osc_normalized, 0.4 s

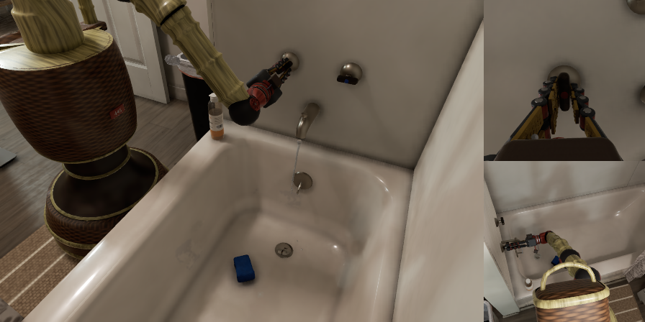R 640 319 690, 1 100 0, 68 -1 -73, 18. Camera 961 -599 1138, -35 67 -66, 89 45 -2

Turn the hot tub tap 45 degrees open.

[0.000, 0.000, 0.000, 0.000, -0.057, 0.000, 0.37]
